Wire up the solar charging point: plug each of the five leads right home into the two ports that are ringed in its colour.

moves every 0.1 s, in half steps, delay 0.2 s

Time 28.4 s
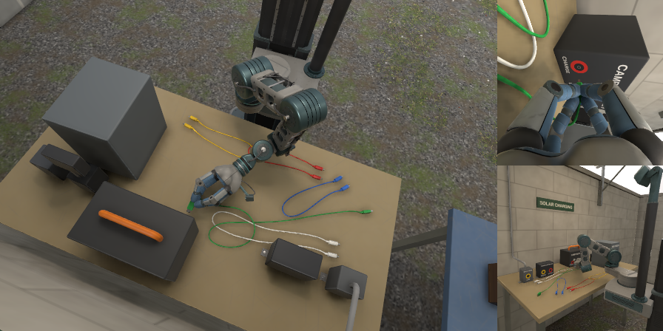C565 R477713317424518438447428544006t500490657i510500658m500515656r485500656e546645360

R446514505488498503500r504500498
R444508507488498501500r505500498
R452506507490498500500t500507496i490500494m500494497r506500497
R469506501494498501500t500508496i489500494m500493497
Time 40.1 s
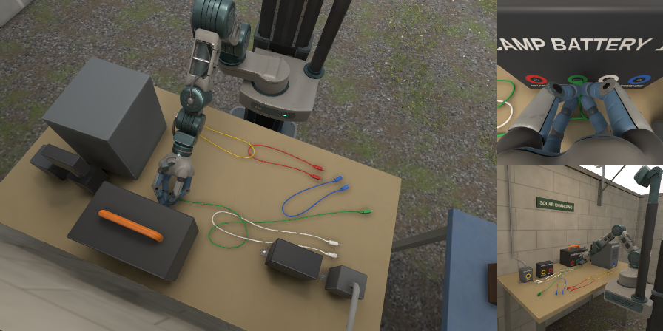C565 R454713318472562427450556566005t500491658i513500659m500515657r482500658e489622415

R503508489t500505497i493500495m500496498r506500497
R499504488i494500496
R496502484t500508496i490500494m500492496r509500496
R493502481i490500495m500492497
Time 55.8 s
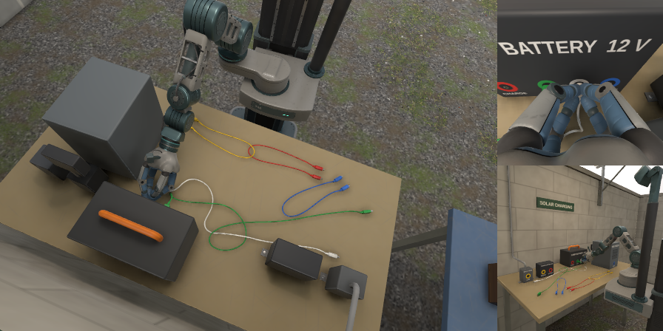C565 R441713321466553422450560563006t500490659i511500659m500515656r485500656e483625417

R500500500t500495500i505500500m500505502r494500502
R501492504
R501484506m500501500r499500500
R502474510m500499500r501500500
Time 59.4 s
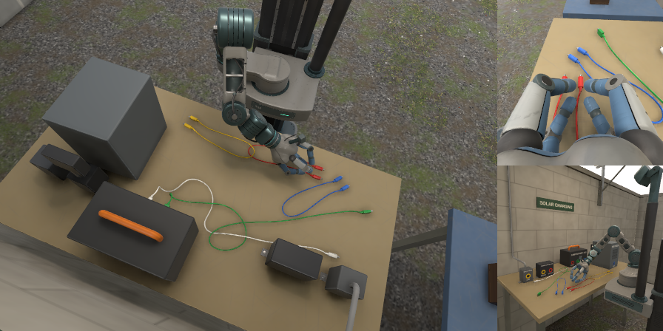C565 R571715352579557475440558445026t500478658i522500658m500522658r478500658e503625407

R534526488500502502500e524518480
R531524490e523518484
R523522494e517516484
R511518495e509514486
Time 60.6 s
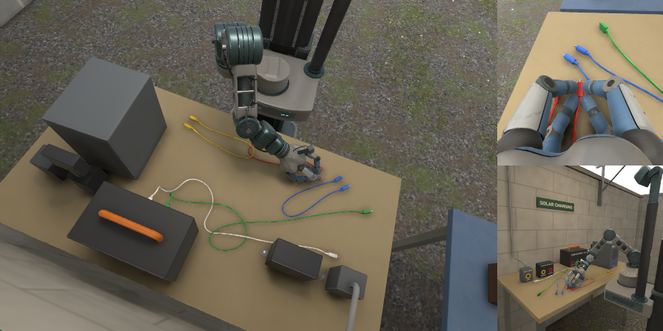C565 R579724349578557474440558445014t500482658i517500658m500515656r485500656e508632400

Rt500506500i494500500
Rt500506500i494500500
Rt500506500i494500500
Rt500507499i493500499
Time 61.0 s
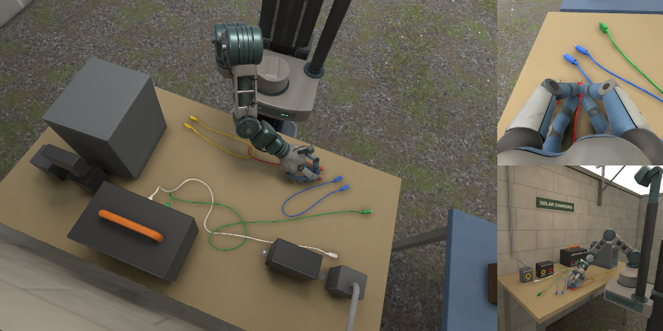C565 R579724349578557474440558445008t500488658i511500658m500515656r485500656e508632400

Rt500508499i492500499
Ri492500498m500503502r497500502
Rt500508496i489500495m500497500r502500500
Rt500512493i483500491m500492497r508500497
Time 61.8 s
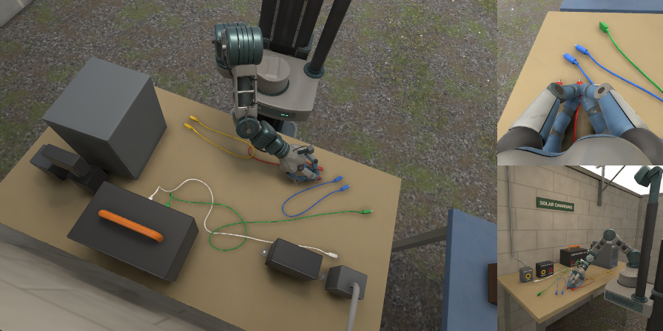C565 R579724349578557475440558445003t500491660i510500660m500513656r486500656e508632400

R502496501
R502490501
R500482500
R500474500t500511494i485500492m500493497r507500497
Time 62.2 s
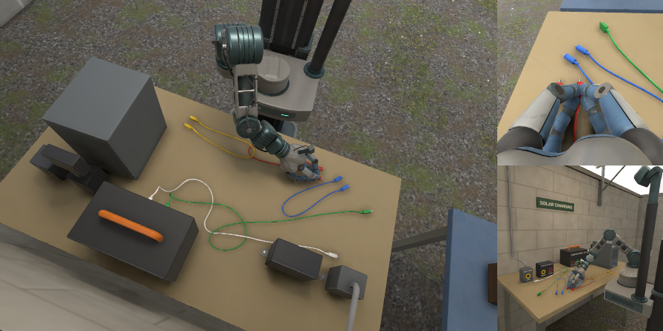C565 R579723349578557475440558446004t500491660i510500660m500514656r486500656e509631400

R500468500t500512494i483500491m500492496r508500496
R500464500i482500491m500491496r509500496
R500464500t500513493i481500490m500490495r510500495
R500476500i481500489
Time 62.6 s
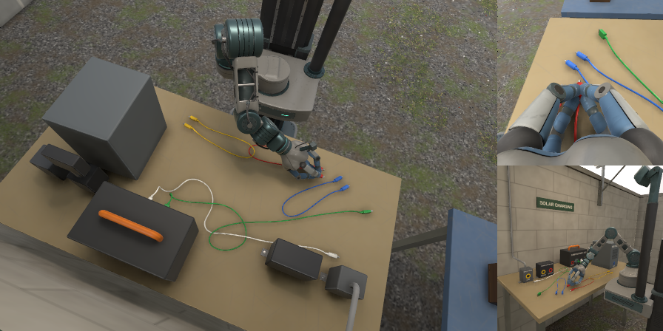C565 R579716349578557475439558446004t500491660i510500660m500514656r486500656e508627404

Ri481500489m500490495r510500495
hold
hold
R473500492500512500500
R444500483500526498500
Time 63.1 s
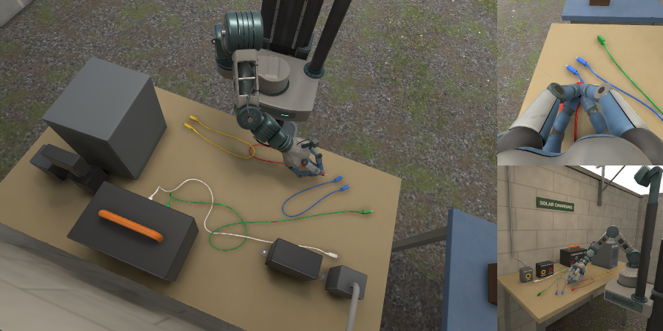C565 R579713349578557475440558446003t500491660i509500660m500514656r486500656e508625405

R420500476498536499500
R404500470498544499500
R393500466498550499500
R389500465498552500500e485492549
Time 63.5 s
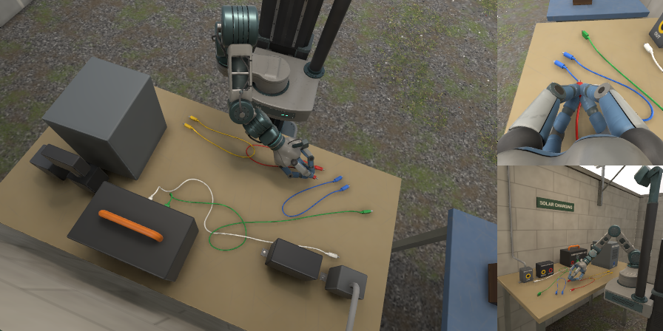C565 R566713345571557459430558459003t500491660i509500660m500513656r486500656e503623412

R391502465498552500500e489492540
R393500464496552501500e493492529
R392502462498552500500e497494523
R391498465498552499500e501494522
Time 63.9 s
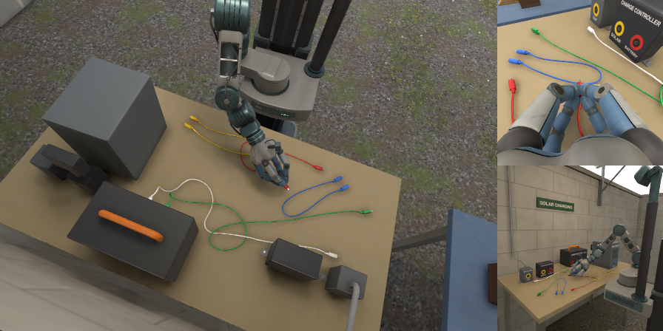C565 R538713335548555431419558491003t500491660i509500660m500513656r486500656e500621420

R393498464496554499500
R392502461498554500500
R394502460498552500500
R394500462498552500500
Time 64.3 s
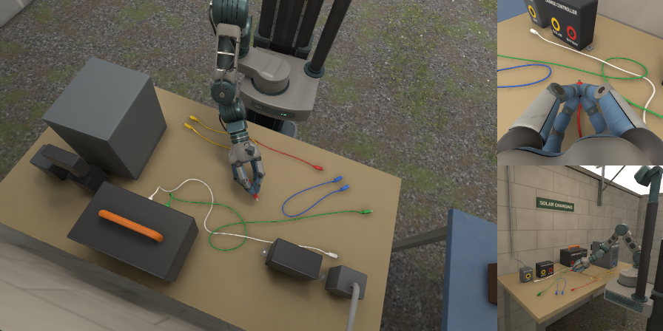C565 R517713328522553418421559517003t500491660i509500660m500513656r486500656e500620422

R394498460498554500500
R395498460498552500500
R409500465496546501500
R425500473498538500500
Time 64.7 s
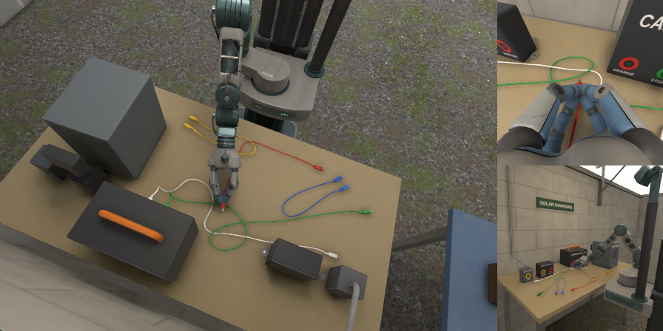C565 R492713319490552415434560545003t500491660i509500660m500513656r486500656e502623418

R447500478498528500500
R463500484498520500500
R482500492500512502500
Re507508502
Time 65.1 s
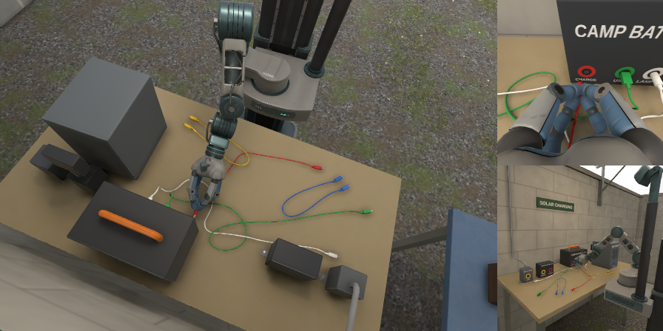C565 R477713314470551419447561559003t500491660i509500660m500513656r486500656e503627413

R502500500500500500500
hold
hold
hold
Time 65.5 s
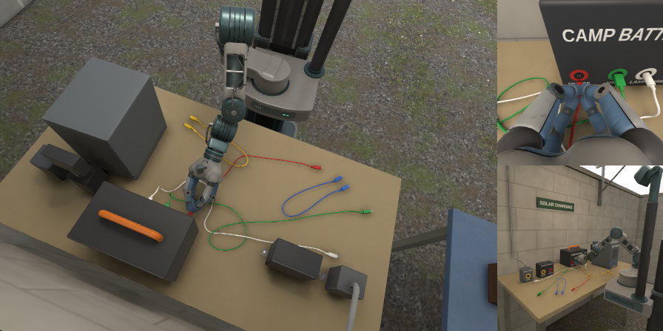C565 R475713314467551420449561560003t500491660i509500660m500513656r486500656e503628413

hold
R499500496
R501500494
R500500492
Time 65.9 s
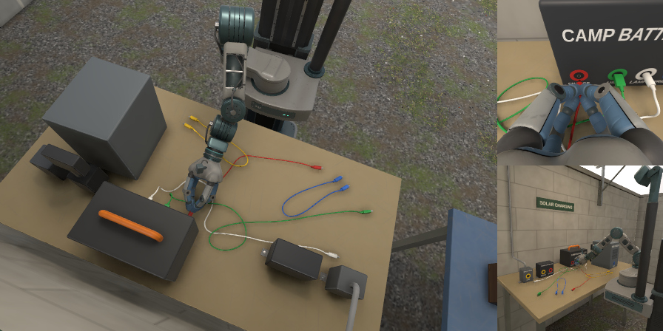C565 R475713313467551420449561560003t500491660i509500660m500513656r486500656e503628413

R498498492
R497498495499500502500
R497498495
R499500494500500500500
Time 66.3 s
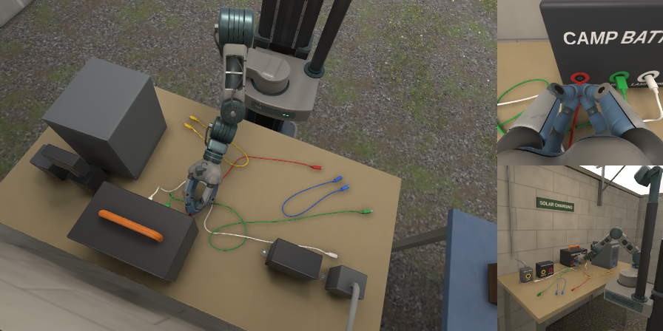C565 R475713312467550420448561560003t500491660i509500660m500513656r486500656e503628412

R497500495
Rt500511494i485500492m500494497r506500497
Rt500510495i486500493m500495498r505500498
hold
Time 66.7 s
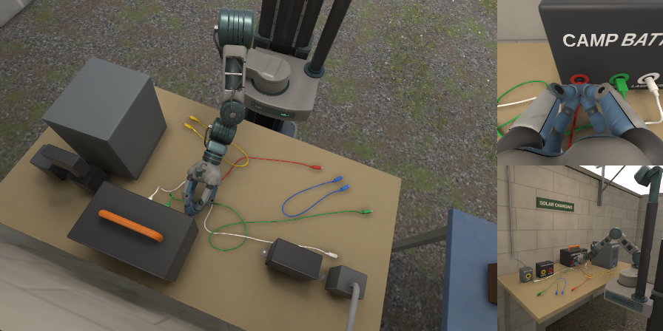C565 R475713311467551420448561560003t500491660i510500660m500513656r486500656e503628412

hold
hold
Ri485500492
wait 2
R498500492
R495500487498498500500
R494498485
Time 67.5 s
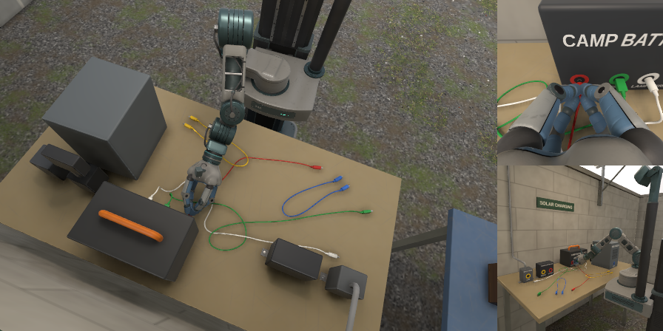C565 R475713311467551420448561560003t500491660i510500660m500514657r486500656e503629411

R494498483
R493498481
R493498479
R493496479498500500500
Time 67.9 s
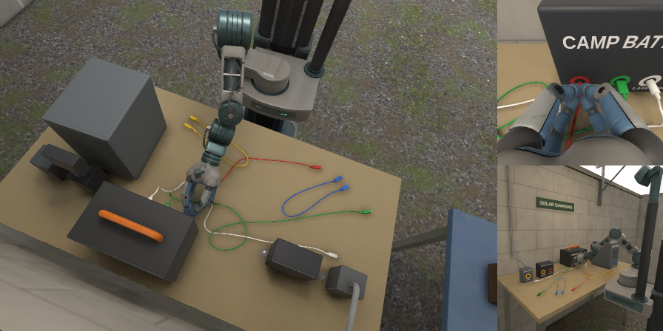C565 R474713310468551420448561560003t500491660i510500660m500513656r486500656e502629411

R493498481
hold
hold
R498500490t500508495i488500493m500496498r505500498
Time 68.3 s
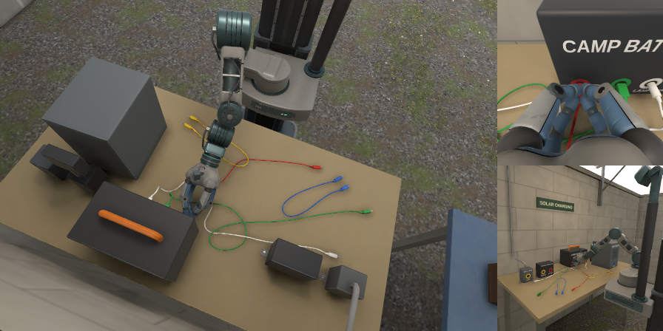C565 R474713309468551420448561560003t500491660i510500660m500514656r486500656e502629410

R499500494t500500497i497500496m500500499r500500499
R499500496t500491498i507500497m500505501r495500501
Rt500489498i510500497m500507501r494500501
R500500498i509500499m500507502r493500502
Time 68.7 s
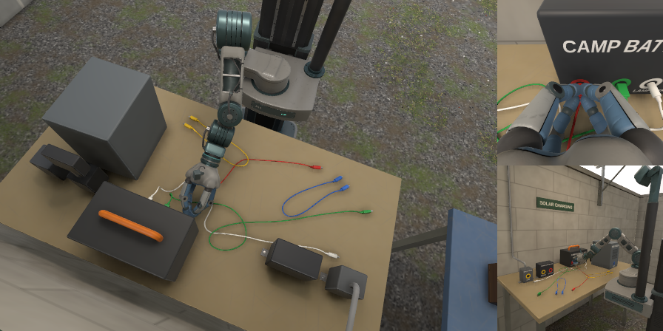C565 R474712309468551420448561560008t500488658i512500659m500515656r485500656e502629410

R500500500i506500500m500506502r494500502
R501494504m500504501r497500501
R503484505m500501500r499500500
R504474509m500499500r501500500
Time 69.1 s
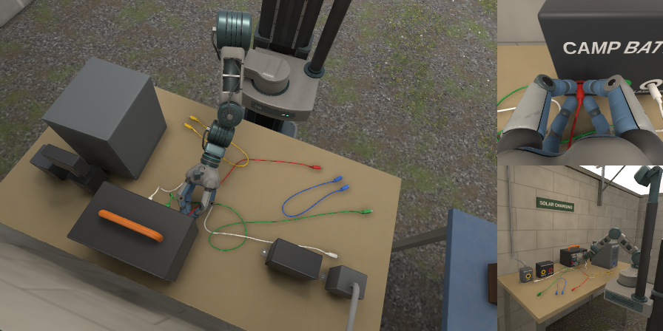C565 R474712309468550420448561559023t500480657i520500658m500522658r478500658e502628411

R501464514500502502500t500504501i495500500m500494500r506500500
R485448522506508507500
R466432531511514512500t500502500i498500500m500497500r503500500
R453416536512518516500t500504498i493500497m500493497r507500497
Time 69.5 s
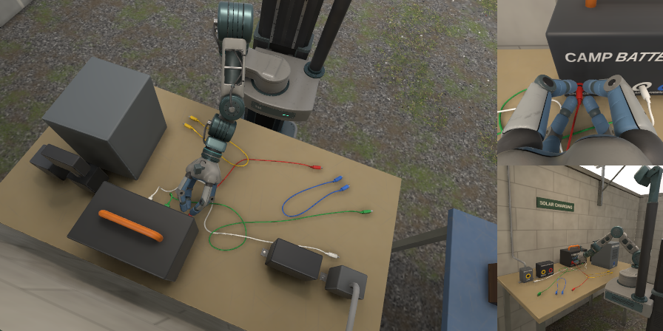C565 R472702313463551423448558563016t500483658i517500658m500517658r483500658e503624416

R445408538512520516500t500502500i499500500m500498500r501500500
R442406539512518516500t500501500m500499500r501500500
R438406540512516514500
R433408539509512512500
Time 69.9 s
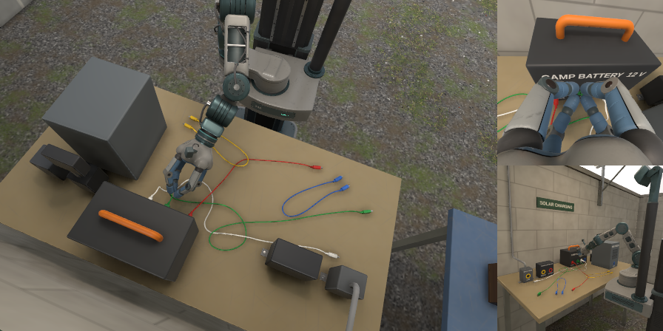C565 R461685320449552432451547573011t500485657i515500657m500515657r485500657e503616425

R428410536507508511500
R425414537504506507500
R423418537503502505500
R418422536501498506500
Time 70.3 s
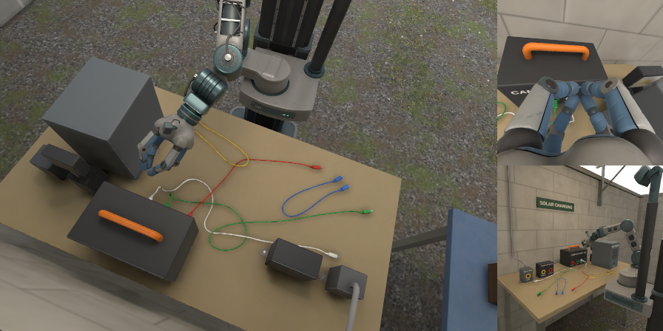C565 R446666329441552438452540578012t500484657i515500658m500515657r485500657e500611434

R414426537501496504500
R411430540498494500500
R409436541498490500500
R404442544498486500500e467510525
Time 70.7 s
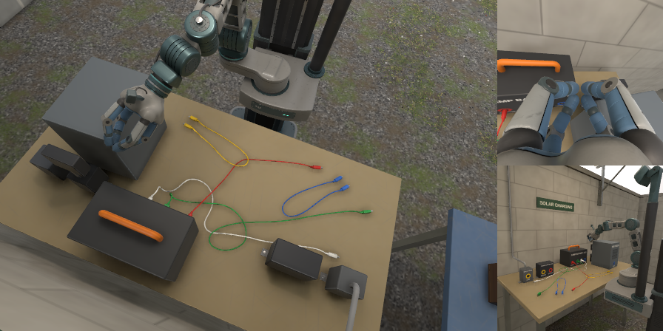C565 R428649337441551437449538577012t500484657i515500658m500515657r485500657e496609443

R400452547498486499500
R397462552495484497500
R395472552497482497500
R394486557498484499500
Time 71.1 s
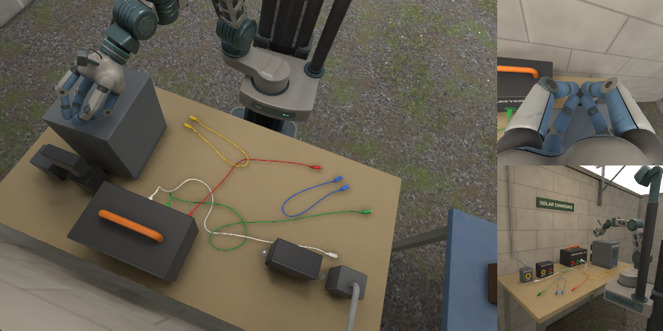C565 R407638347449550430442539571012t500484657i515500658m500515657r485500657e487611447

R397500560498484499500
R402516563500486498500
R405532566500486498500
R415548566501488498500
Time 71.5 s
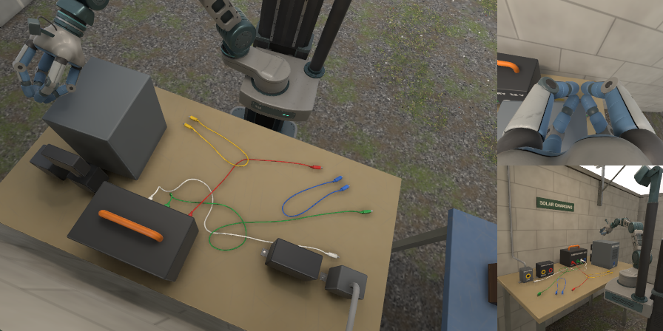C565 R385638360457551425435540564012t500484657i515500658m500515657r485500657e468618447

R425564564503492495500e412566511
R438580558503494495500e430564515
R451592553505496495500e447556517
R466600545506496492500
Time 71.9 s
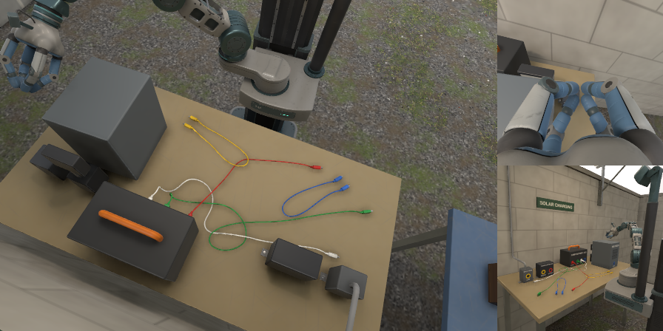C565 R368651374464553424432541561012t500484657i515500658m500515657r485500657e450631450

R476606537506498492500
R487614530506498490500
R498614525507498488500e487536513
R506616515509498486500e487538507
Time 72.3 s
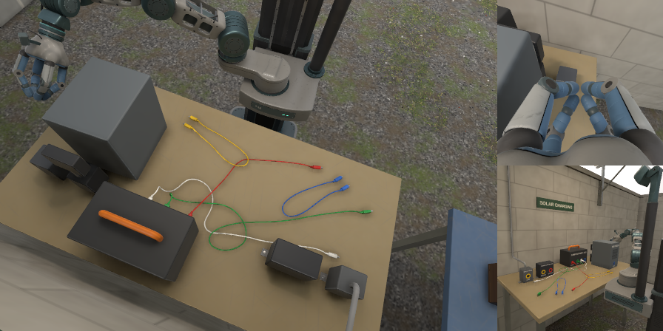C565 R363674382469559425433542561012t500484657i515500658m500515657r485500657e444640454

R512616507507496486500e488536503
R517616504507496486500e488540501
R522612499506496484500
R522598497504496485500
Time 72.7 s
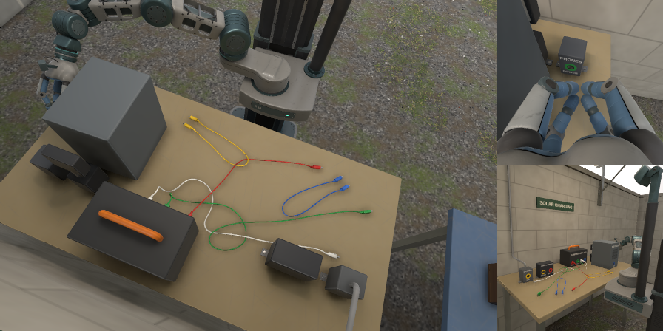C565 R366703385479566428436547562012t500484657i515500658m500515657r485500657e441649455

R519578495503496487500
R514556497504498491500
R510538498503498495500
R506520499501500498500
